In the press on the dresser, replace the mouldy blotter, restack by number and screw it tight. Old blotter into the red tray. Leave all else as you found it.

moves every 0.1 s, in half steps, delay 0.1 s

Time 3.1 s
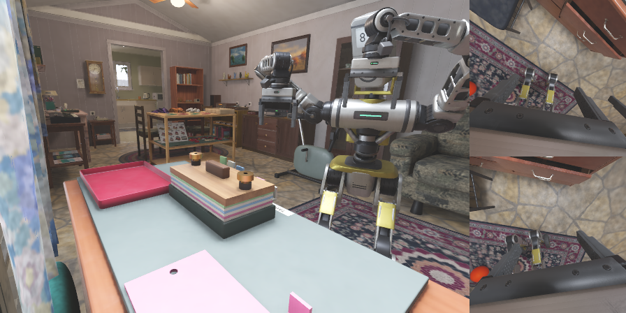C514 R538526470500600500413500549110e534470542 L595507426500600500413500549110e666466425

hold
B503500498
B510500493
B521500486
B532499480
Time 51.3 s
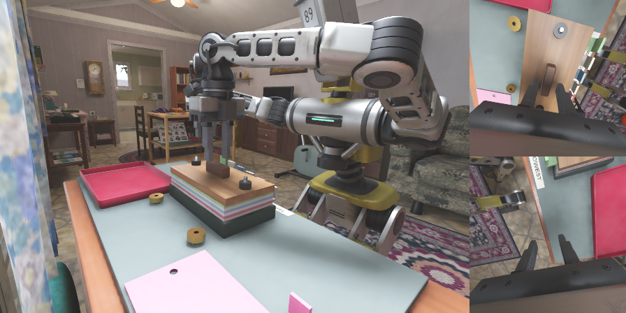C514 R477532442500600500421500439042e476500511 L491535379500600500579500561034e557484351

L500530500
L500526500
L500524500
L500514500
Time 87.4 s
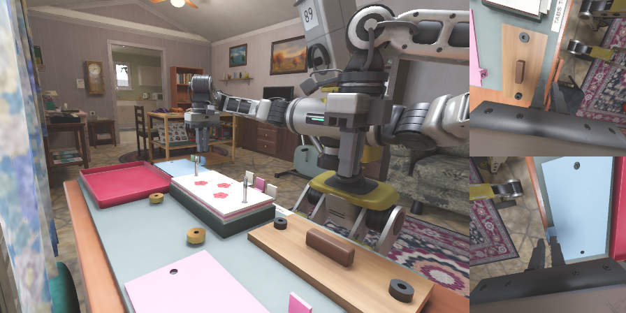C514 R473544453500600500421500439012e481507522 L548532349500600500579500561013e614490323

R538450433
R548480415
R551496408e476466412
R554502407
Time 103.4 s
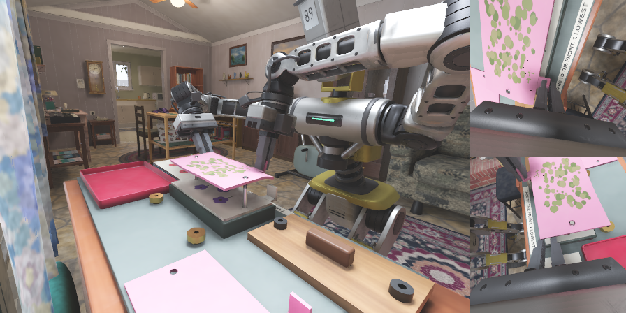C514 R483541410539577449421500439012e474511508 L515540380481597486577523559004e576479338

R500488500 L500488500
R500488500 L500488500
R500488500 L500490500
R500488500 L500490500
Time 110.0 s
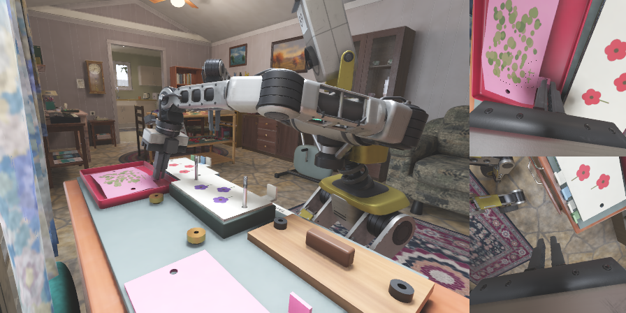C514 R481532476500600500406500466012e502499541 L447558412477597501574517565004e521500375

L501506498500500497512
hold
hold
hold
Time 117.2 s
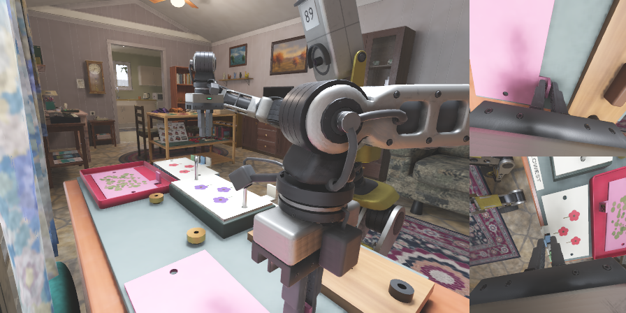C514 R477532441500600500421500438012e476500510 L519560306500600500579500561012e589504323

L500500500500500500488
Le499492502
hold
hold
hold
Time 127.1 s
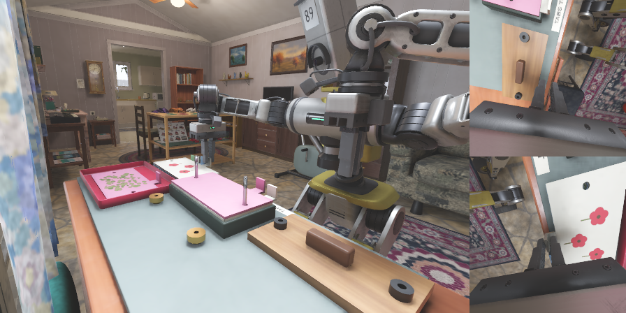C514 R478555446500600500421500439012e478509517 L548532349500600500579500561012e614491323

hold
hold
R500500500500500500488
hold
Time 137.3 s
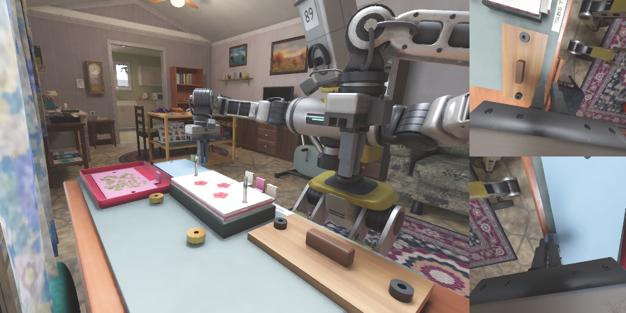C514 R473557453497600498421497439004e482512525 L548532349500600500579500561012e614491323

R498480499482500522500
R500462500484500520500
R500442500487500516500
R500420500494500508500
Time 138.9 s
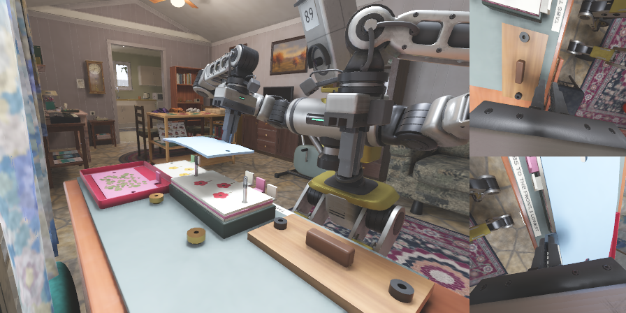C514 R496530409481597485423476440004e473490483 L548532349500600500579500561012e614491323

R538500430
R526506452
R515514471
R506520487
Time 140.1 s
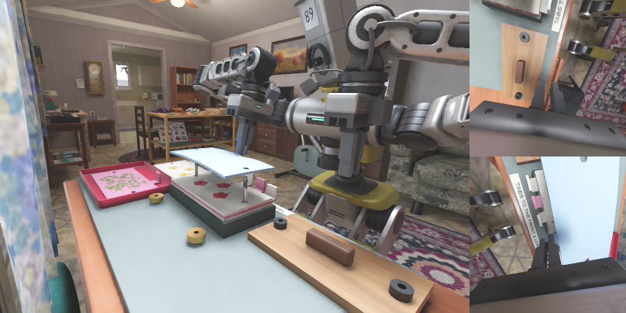C514 R504535394481597485423476440004e476488464 L548532349500600500579500561012e614491323

R500512500497500503500
R500514500497500503500
R500514500
R500514500
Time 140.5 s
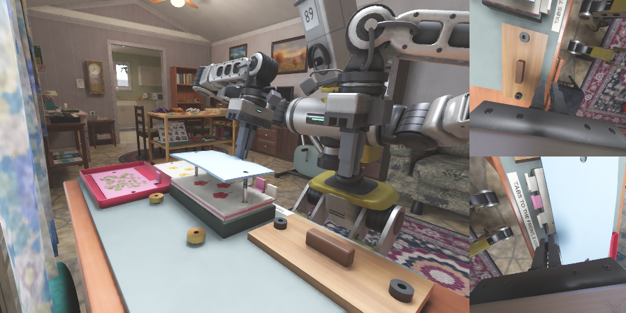C514 R504538394478596483424473441004e476489464 L548532349500600500579500561012e614491323

R500514500
R500512500
hold
R500502500
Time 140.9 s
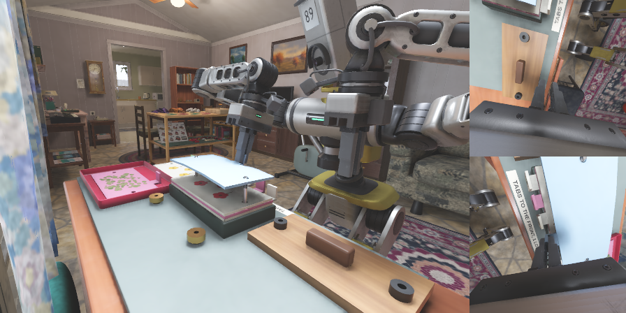C514 R504540394479596483424473441004e475491464 L548532349500600500579500561012e614491323

hold
hold
R500510500
R500520500
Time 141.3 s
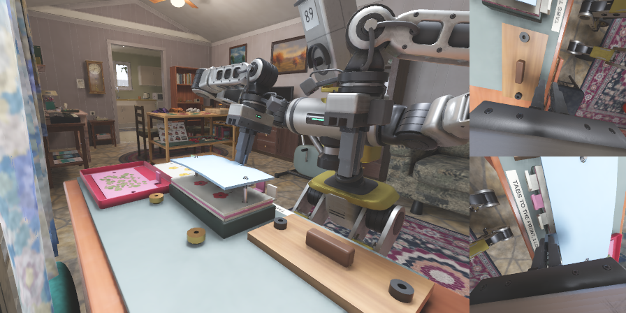C514 R504540394478596483424473441004e475491464 L548532349500600500579500561012e614491323

R500526500
R500526500503500497500
R500520500509500489500
R500512500515500481500
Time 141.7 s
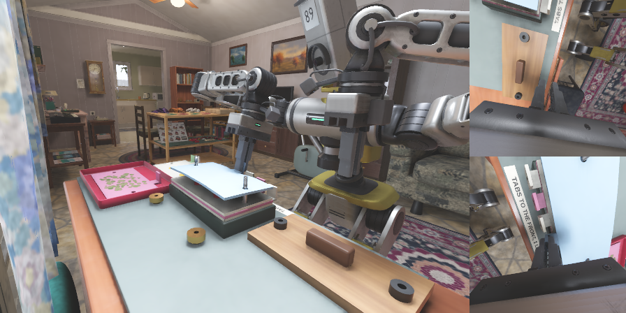C514 R504546394480597485424475441004e474493463 L548532349500600500579500561012e614491323

R500508500518500478500
R503508500518500478500
R502508501514500483500e500510490
R500504500509500489500e501502496
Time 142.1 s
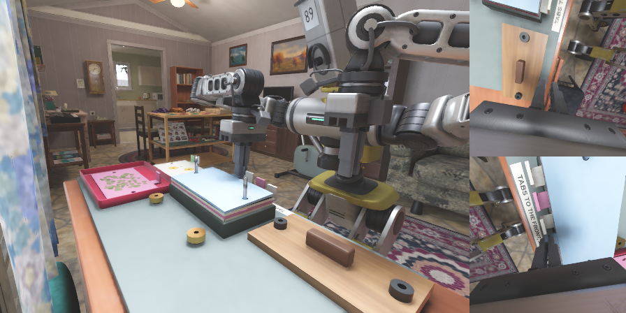C514 R504548394496600497421495439004e474497461 L548532349500600500579500561012e614491323

hold
R500500500501500498510
R500500500501500498508
hold
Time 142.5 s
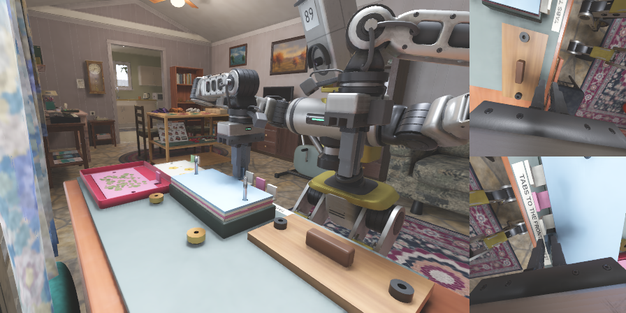C514 R504548395500600500421500439014e474497460 L548532349500600500579500561012e614491323

hold
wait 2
R500484500
R499464502
R494438511
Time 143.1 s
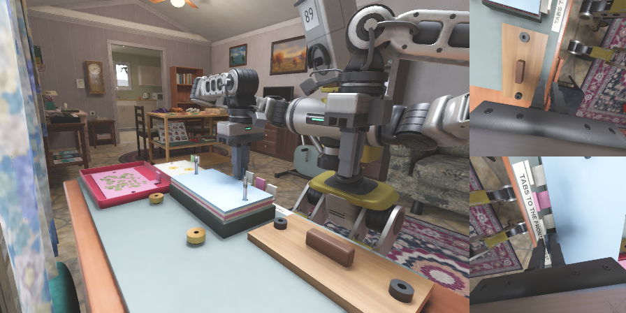C514 R504547394500600500421501439012e474497460 L548532349500600500579500561012e614491323

R487424523
R471442551
R455474579e484496584
R447492591e483508601
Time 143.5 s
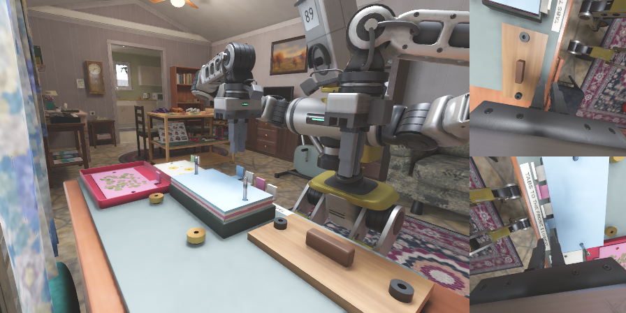C514 R501534400500600500421500439012e474492466 L548532349500600500579500561012e614491323

R448498594500500500500e489516604
R447500591e495520602
R447500591e504522598
R448500594e512522597
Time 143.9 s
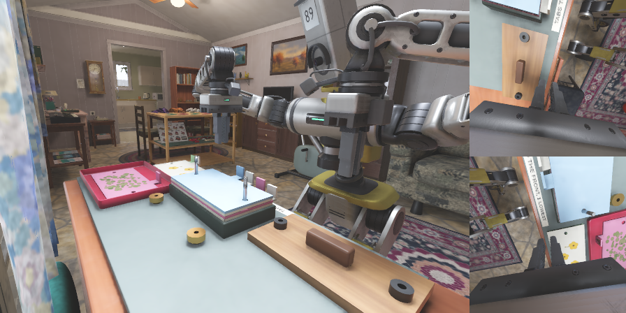C514 R489533421500600499421500439012e472495489 L548532349500600500579500561012e614491323

R448500594
R447500591
R447504591
R449512590
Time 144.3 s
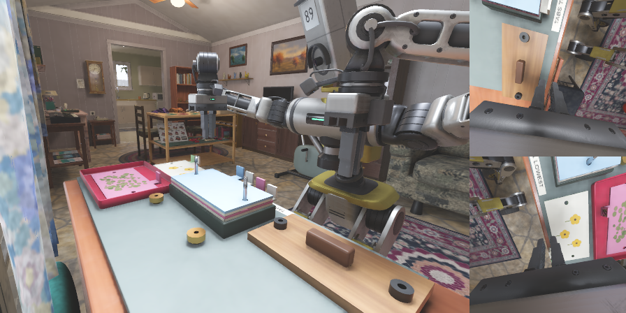C514 R478533441500600499421500439012e476501510 L548532349500600500579500561012e614491323

R451524584
R465552559
R481576533
R493568515
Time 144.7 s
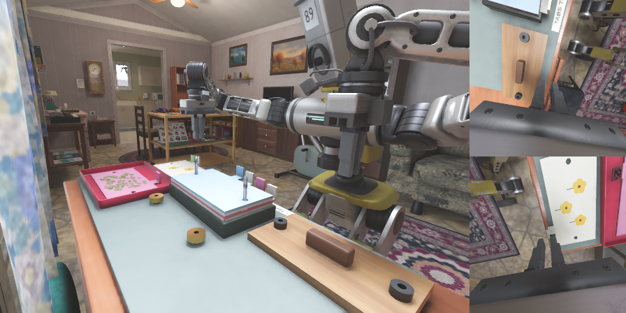C514 R468539458500600500421500439012e483509525 L548532349500600500579500561012e614491323

R497546503
R501522498
hold
hold
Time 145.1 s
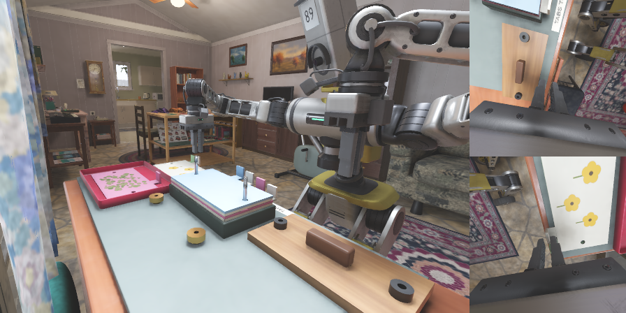C514 R467550460500600500421500438012e485512528 L548532349500600500579500561012e614491323

hold
R498512499
R499524502
R499530502
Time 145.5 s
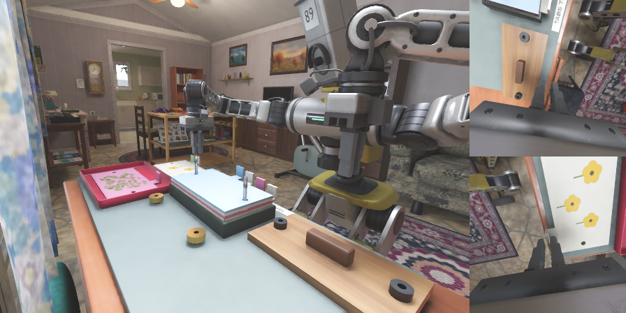C514 R467552460500600500421500439012e485512528 L548532349500600500579500561012e614491323

R500530500
R500528500
R500522500
R500512500
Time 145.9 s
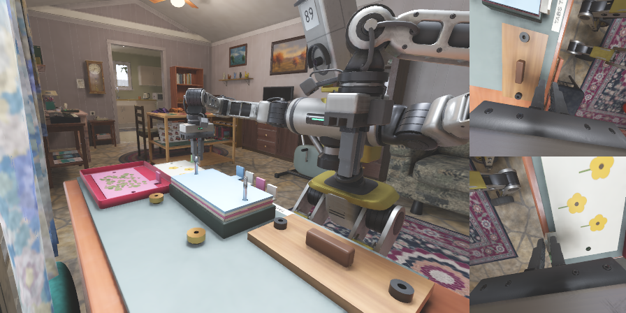C514 R467558460500600500421500439012e486513529 L548532349500600500579500561012e614491323

hold
hold
R500500500500500500488
hold
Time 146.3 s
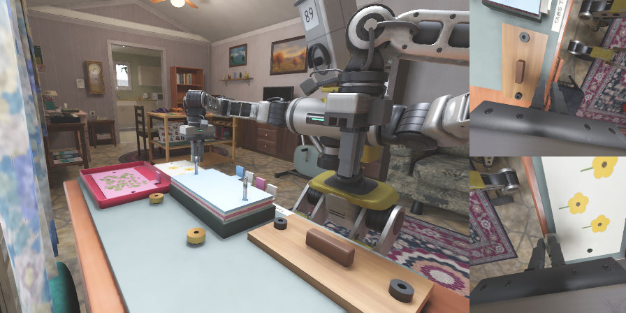C514 R467559460500600500421500439012e486514529 L548532349500600500579500561012e614491323

hold
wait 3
R500496500494500501500
R500490500488502503500
R500482500479502504500
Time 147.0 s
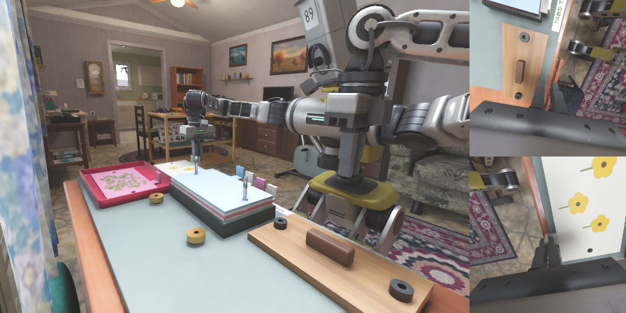C514 R467558460500600499421499439004e486514530 L548532349500600500579500561012e614491323

R500470500475500506500
R500440500482500503500
R501412498
R503400497
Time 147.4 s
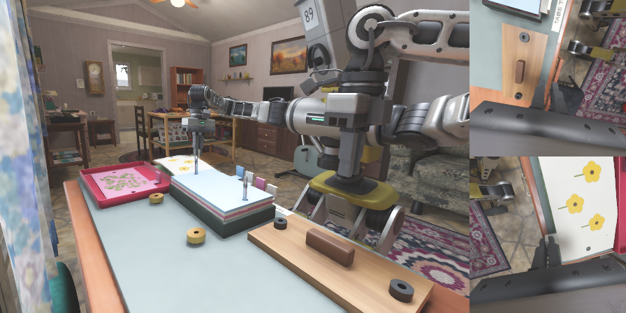C514 R467551461497599483421487440004e492514536 L548532349500600500579500561012e614491323

R505404491
R519428464e467468458
R535458434e461462446
R545482415e459466436
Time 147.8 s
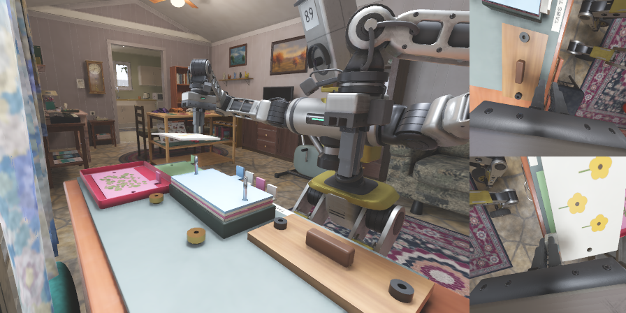C514 R469531457497598483421487440004e486509529 L548532349500600500579500561012e614491323

R549496411e461470430
R550500409e465470423
R550500409e470468417
R549500411e475470413
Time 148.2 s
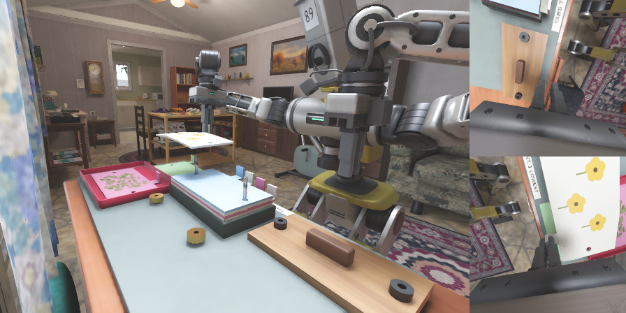C514 R479529438497599484421487440004e477501513 L548532349500600500579500561012e614491323

R549500411e480470410
R548500408e487470405
R546500411
R543500421
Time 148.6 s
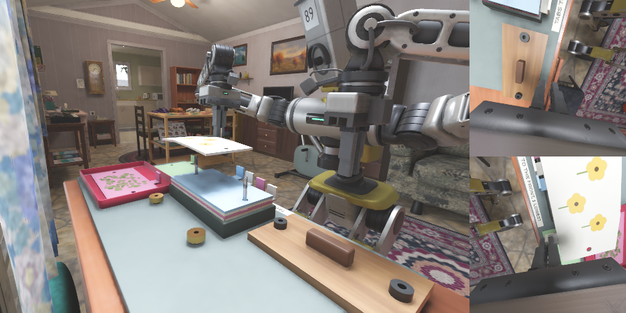C514 R490529418497599484421488440004e472495493 L548532349500600500579500561012e614491323

R537502435
R526508454
R514516473
R504520488
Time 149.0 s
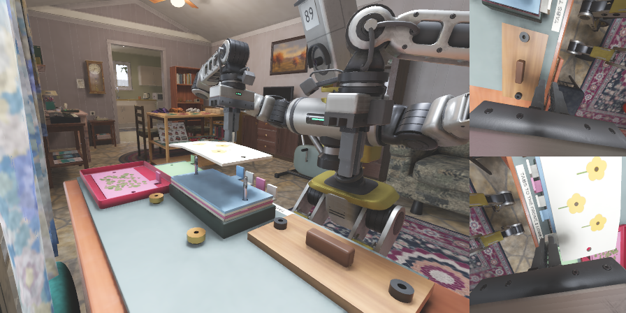C514 R498529403497599484421487440004e473492477 L548532349500600500579500561012e614491323

R501520498
R500512500
R500504500
hold
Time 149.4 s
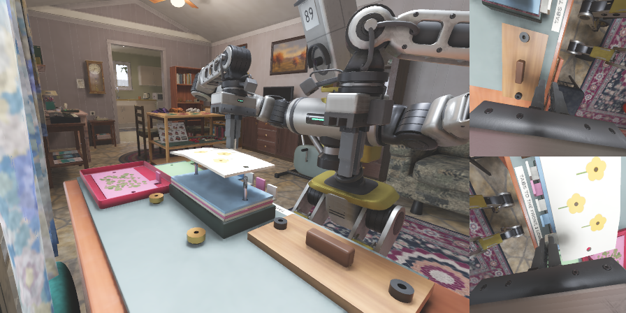C514 R498533402497599483421487440004e472493476 L548532349500600500579500561012e614491323

hold
R500506500503500503500
R500514500505500504500
R500516500
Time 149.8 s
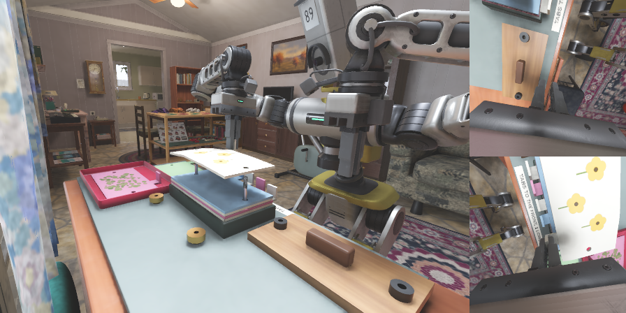C514 R498534402496599484421487440004e472493475 L548532349500600500579500561012e614491323

R500518503502500501500
R499518502
R500516500
hold
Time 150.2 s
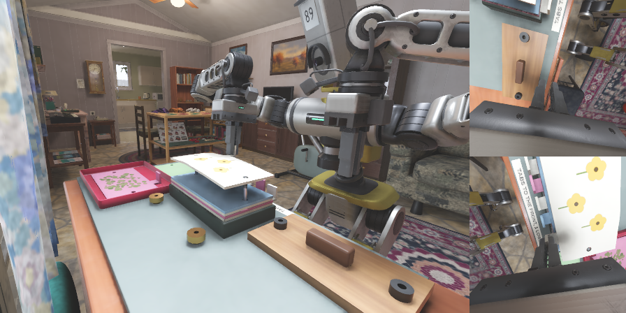C514 R498538402495599486421487440004e472495475 L548532349500600500579500561012e614491323

R500502500
hold
hold
R500512500e500498503
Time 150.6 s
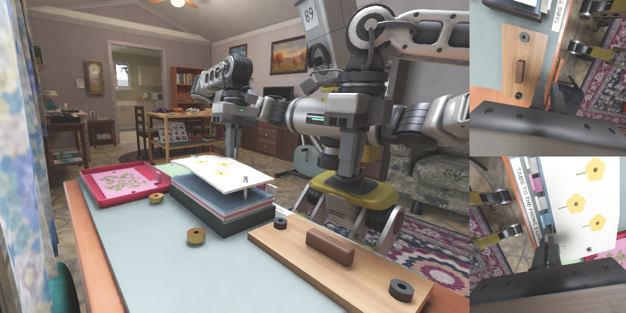C514 R498539402495599486421487440004e472495475 L548532349500600500579500561012e614491323

R500522500498500499500
R500528500498500496500
R500530500501500496500
R500524500511500496500
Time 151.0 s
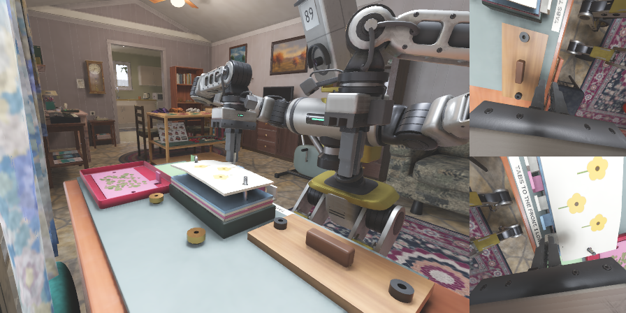C514 R498543402496599485421488440004e471497476 L548532349500600500579500561012e614491323

R500516500521498496500
R500510500521498496500
R500506500514500498500
R500502500507500498500
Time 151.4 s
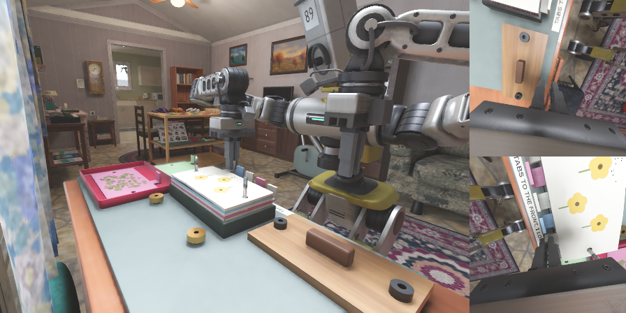C514 R498547402499600497421498439004e471498470 L548532349500600500579500561012e614491323

R500500500503500500510
R500500500500500500508
hold
hold
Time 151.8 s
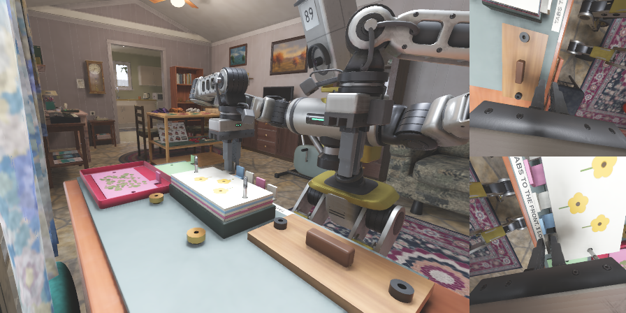C514 R498547402500600500421500439012e472498469 L548532349500600500579500561012e614491323

hold
hold
R500484500
R499464502
R493440512
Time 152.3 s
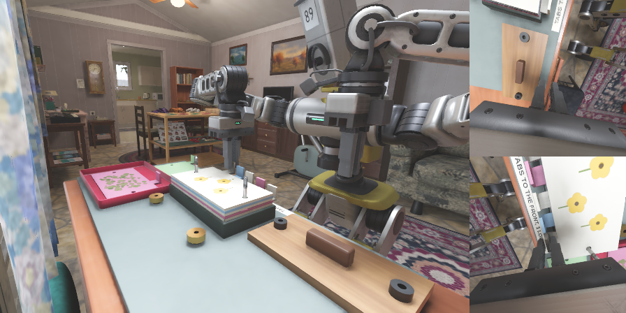C514 R498545402500600500421500439012e472497469 L548532349500600500579500561012e614491323

R483428527
R469448555e498482560
R455480582e494500587
R448496594e495516599
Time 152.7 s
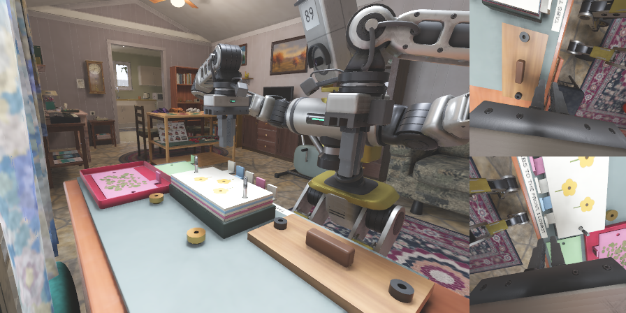C514 R493533411500600499421500439012e472493476 L548532349500600500579500561012e614491323

R446500593e501524598
R447500591e508524596
R448500594e515526594
R448500594e521526589
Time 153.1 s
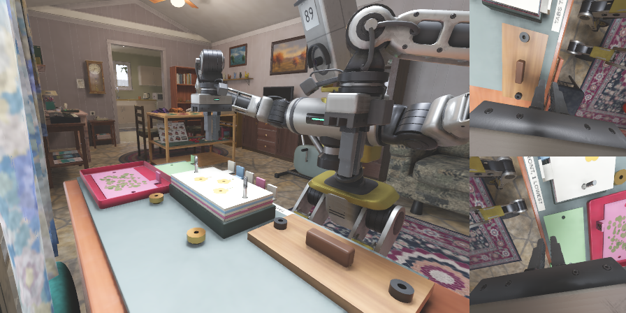C514 R482532431500600499421500439012e473497498 L548532349500600500579500561012e614491323

R447502591
R447500591
R446502593
R449514590
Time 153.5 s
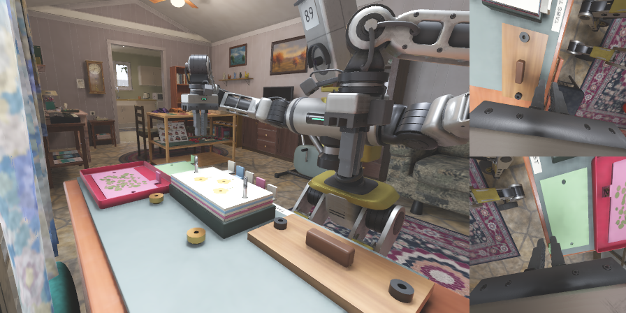C514 R470533452500600499421500439012e478503517 L548532349500600500579500561012e614491323

R453532580
R469560555
R483580527
R494570511
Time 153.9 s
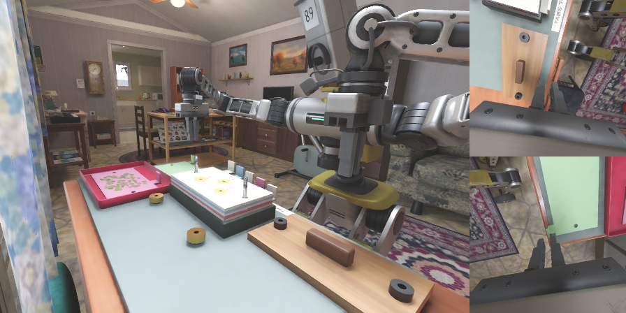C514 R462542467500600500421500439012e486510530 L548532349500600500579500561012e614491323

R499546504
R500522500
hold
hold
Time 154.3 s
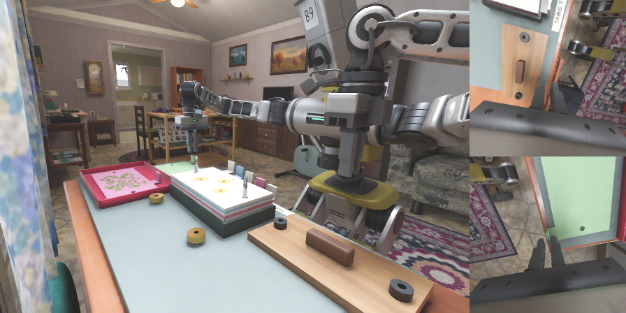C514 R462551468500600500421500439012e489513533 L548532349500600500579500561012e614491323

hold
R498510499
R498522499
R500530500
R500530500
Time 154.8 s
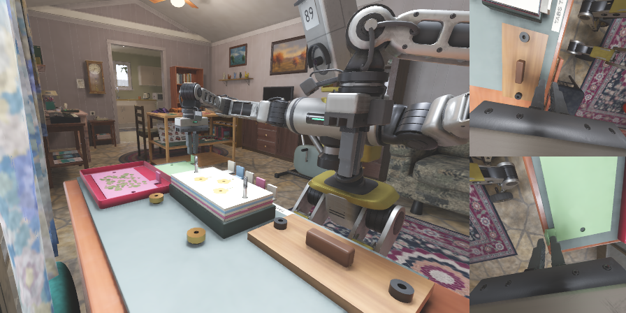C514 R461553467500600500421500439012e489513533 L548532349500600500579500561012e614491323

R500528500
R500522500
R500512500
R500504500
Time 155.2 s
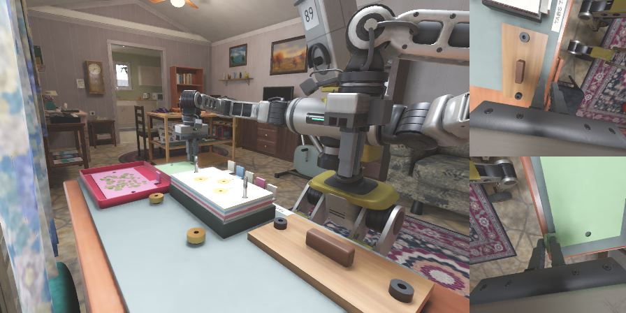C514 R461559467500600500421500439012e489514533 L548532349500600500579500561012e614491323

hold
R500500500500500500488
hold
hold
